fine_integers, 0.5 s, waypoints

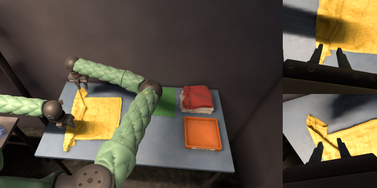R 832 -107 106, -2 -4 -100, -24 -97 5, 41. L 550 -37 105, 13 -8 -99, -24 -97 5, 41. Base. Camera -86 -366 1097, 63 -9 -77, -15 -99 -1
83234,-10655,10553,30732,-3791,-239,4073,54990,-3712,10497,30472,-3715,2078,4090,0,0,0

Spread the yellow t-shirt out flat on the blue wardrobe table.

81973,-11247,10152,31235,-3839,-571,4073,55886,-4908,10099,30916,-3764,2156,4090,-5,-2,-3
